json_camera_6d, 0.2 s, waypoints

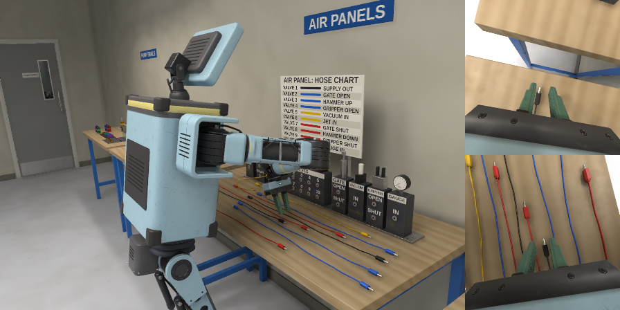R 206 221 1387, 25 96 -9, -84 17 -52, 27. L -201 89 2005, -15 83 54, 84 -17 51, 26. Base. Camera 1471, -5 -97 -24
{"right": {"position": [0.206, 0.221, 1.387], "rotation": [0.484, -0.203, -0.851, -0.839, 0.170, -0.517], "gripper": 0.027}, "left": {"position": [-0.201, 0.089, 2.005], "rotation": [-0.520, -0.530, 0.670, 0.840, -0.175, 0.514], "gripper": 0.026}, "base": [0.000, 0.000, 0.000]}

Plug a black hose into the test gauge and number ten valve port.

{"right": {"position": [0.203, 0.229, 1.396], "rotation": [0.486, -0.204, -0.850, -0.837, 0.169, -0.520], "gripper": 0.023}, "left": {"position": [-0.196, 0.101, 1.998], "rotation": [-0.518, -0.531, 0.671, 0.842, -0.178, 0.509], "gripper": 0.023}, "base": [0.000, 0.000, 0.000]}
